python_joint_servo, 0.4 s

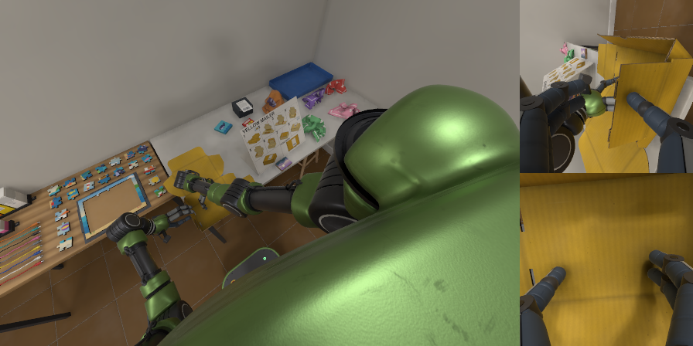R joints -25 34 36 -28 -100 -67, 516 -51 20, -26 3 -96, 2 100 3, 100, tips 0 -59 146, 12 58 147, -12 58 146. L joints 3 0 100 22 -101 -90, 458 75 162, -2 -88 -47, 2 47 -88, 49, tips 0 34 145, 12 -33 146, -12 -33 147. Torso joints 716. Base. Camera 81 -40 926, 41 -30 -86, -59 -80 0
right.servo_j([-0.439, 0.595, 0.626, -0.497, -1.743, -1.170])
right.gripper.move(0.100)
right.move_thumb(0.000, -0.059, 0.146)
right.move_index(0.012, 0.058, 0.147)
right.move_middle(-0.012, 0.058, 0.146)
left.servo_j([0.047, 0.007, 1.749, 0.389, -1.765, -1.567])
left.gripper.move(0.049)
left.move_thumb(0.000, 0.034, 0.145)
left.move_index(0.012, -0.033, 0.146)
left.move_middle(-0.012, -0.033, 0.147)
torso.move(0.716)
base.move(0.000, 0.000, 0.000)

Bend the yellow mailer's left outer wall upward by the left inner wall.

right.servo_j([-0.446, 0.597, 0.608, -0.504, -1.754, -1.159])
right.gripper.move(0.108)
right.move_thumb(0.000, -0.062, 0.145)
right.move_middle(-0.012, 0.068, 0.146)
left.servo_j([0.214, 0.052, 1.629, 0.380, -1.758, -1.750])
left.move_middle(-0.012, -0.034, 0.147)
torso.move(0.714)
